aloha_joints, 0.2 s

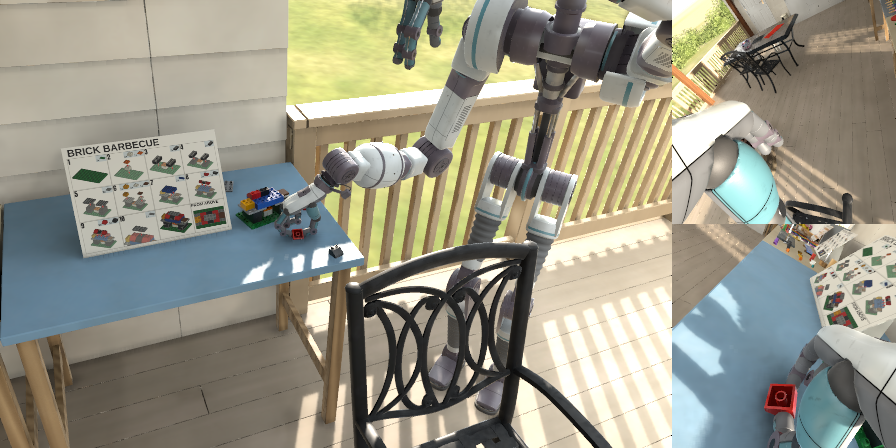R joints 2 13 20 112 -4 -71 33, 513 -512 784, 8 -1 -100, 70 -71 6, 14, tips 24 34 133, 26 81 135, 9 56 79. L joints 126 15 -82 87 -102 94 -109, 683 -128 1477, 0 0 -100, -100 0 0, 119, tips 21 14 152, 30 -130 154, 6 -130 154. Torso joints 552. Base. Camera 1707 310 1803, -72 -41 -56, -53 84 7
[2.197, 0.259, -1.425, 1.519, -1.775, 1.648, -1.901, 1.00, 0.021, 0.014, 0.152, 0.030, -0.130, 0.154, 0.006, -0.130, 0.154, 0.036, 0.223, 0.346, 1.948, -0.067, -1.240, 0.578, 0.12, 0.024, 0.034, 0.133, 0.026, 0.081, 0.135, 0.009, 0.056, 0.079, 0.552, 0.000, 0.000, 0.000]

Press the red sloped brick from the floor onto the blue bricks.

[2.197, 0.260, -1.424, 1.520, -1.774, 1.649, -1.901, 1.00, 0.021, 0.013, 0.152, 0.030, -0.130, 0.154, 0.006, -0.130, 0.154, 0.032, 0.221, 0.347, 1.944, -0.068, -1.228, 0.578, 0.00, 0.025, 0.041, 0.130, 0.028, 0.072, 0.131, 0.009, 0.056, 0.079, 0.552, 0.000, 0.000, 0.000]
